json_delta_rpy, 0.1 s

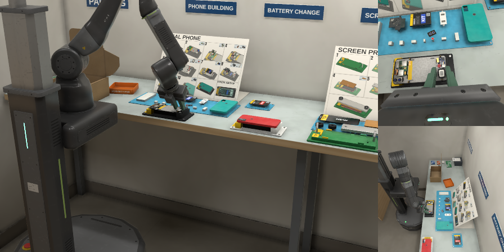R 300 -335 46, 59 -1 -81, -3 -100 -1, 23. Camera -1311 -1083 646, 85 37 -36, 40 -92 0

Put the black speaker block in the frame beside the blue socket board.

{}
